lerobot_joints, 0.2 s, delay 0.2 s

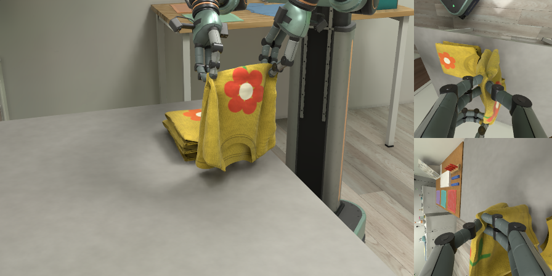R joints 64 -19 43 7 -63 144, 802 40 1032, 61 40 -68, -40 -59 -70, 0, tips 0 -9 145, 12 5 146, -12 6 146. L joints 70 -2 44 23 -108 -121, 699 131 1033, 5 -38 -92, 66 71 -26, 2, tips 0 11 146, 12 -7 147, -12 -8 146. Torso joints 682. Base. Camera 1841 575 1379, -82 -43 -39, -46 89 -1
{"right_j1.pos": 63.8, "right_j2.pos": -18.7, "right_j3.pos": 43.5, "right_j4.pos": 6.7, "right_j5.pos": -63.4, "right_j6.pos": 143.7, "right_grip.pos": 0, "right_thumb_x.pos": 0.0, "right_thumb_y.pos": -9.2, "right_thumb_z.pos": 144.6, "right_index_x.pos": 11.5, "right_index_y.pos": 5.2, "right_index_z.pos": 145.8, "right_middle_x.pos": -11.5, "right_middle_y.pos": 6.4, "right_middle_z.pos": 145.7, "left_j1.pos": 70.3, "left_j2.pos": -1.8, "left_j3.pos": 43.6, "left_j4.pos": 22.8, "left_j5.pos": -108.4, "left_j6.pos": -120.7, "left_grip.pos": 1, "left_thumb_x.pos": 0.0, "left_thumb_y.pos": 11.3, "left_thumb_z.pos": 145.7, "left_index_x.pos": 11.5, "left_index_y.pos": -7.1, "left_index_z.pos": 147.1, "left_middle_x.pos": -11.5, "left_middle_y.pos": -7.9, "left_middle_z.pos": 146.4, "t1.pos": 681.9, "forward.pos": 0.0, "left.pos": 0.0, "turn_left.pos": 0.0}

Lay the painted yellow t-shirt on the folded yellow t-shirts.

{"right_j1.pos": 62.5, "right_j2.pos": -18.5, "right_j3.pos": 42.7, "right_j4.pos": 6.3, "right_j5.pos": -61.5, "right_j6.pos": 143.8, "right_grip.pos": 0, "right_thumb_x.pos": 0.0, "right_thumb_y.pos": 17.5, "right_thumb_z.pos": 128.2, "right_index_x.pos": 11.5, "right_index_y.pos": -15.0, "right_index_z.pos": 135.0, "right_middle_x.pos": -11.5, "right_middle_y.pos": -13.2, "right_middle_z.pos": 135.6, "left_j1.pos": 68.6, "left_j2.pos": -1.7, "left_j3.pos": 43.5, "left_j4.pos": 23.5, "left_j5.pos": -106.1, "left_j6.pos": -122.5, "left_grip.pos": 0, "left_thumb_x.pos": 0.0, "left_thumb_y.pos": -17.8, "left_thumb_z.pos": 128.5, "left_index_x.pos": 11.5, "left_index_y.pos": 16.5, "left_index_z.pos": 134.6, "left_middle_x.pos": -11.5, "left_middle_y.pos": 13.6, "left_middle_z.pos": 135.2, "t1.pos": 681.9, "forward.pos": -0.2, "left.pos": -0.1, "turn_left.pos": 0.0}
